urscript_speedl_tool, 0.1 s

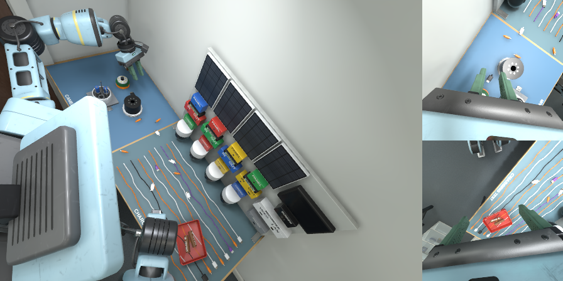R 45 691 14, 0 100 0, -2 0 100, 110. L -99 770 697, 37 90 -21, -52 1 -86, 30. Base. Camera 940, 28 84 45, 95 -32 0

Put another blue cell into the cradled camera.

speedl(in_tool([0.000, 0.000, 0.000, 0.00, 0.00, 0.00]), a=5) # right
rq_move(0) # right
speedl(in_tool([-0.226, -0.158, -0.076, 0.06, -0.37, -0.10]), a=5) # left
rq_move(186) # left
set_base([0.000, 0.000, 0.00])
